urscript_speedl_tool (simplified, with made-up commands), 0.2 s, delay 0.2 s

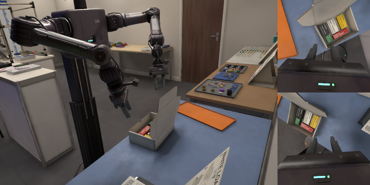R -75 393 745, 25 94 22, -6 24 -97, 40. L 101 414 1085, 2 95 -32, -92 -11 -38, 40. Base. Camera 675, -3 38 93, 100 7 0

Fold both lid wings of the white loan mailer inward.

right: speedl(in_tool([0.113, 0.068, 0.054, 0.30, 0.05, -1.33]), a=5)
right: rq_move(162)
left: speedl(in_tool([0.061, -0.202, -0.017, -0.50, 0.04, 1.21]), a=5)
left: rq_move(161)
set_base([0.000, 0.000, 0.00])
